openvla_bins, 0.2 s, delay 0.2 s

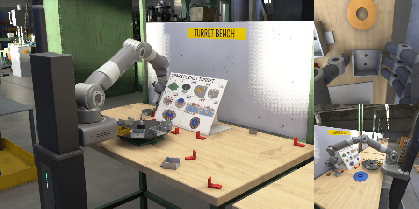R 54 17 2336, 13 95 29, 81 -27 52, 66, tips 0 -46 176, 30 43 178, 0 44 178, -30 43 178. Base. Camera 1450, -3 -97 -23

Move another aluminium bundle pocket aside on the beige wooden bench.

128 128 128 128 128 128 104 128 131 128 128 125 128 128 124 128 128 124 128 128 128 128
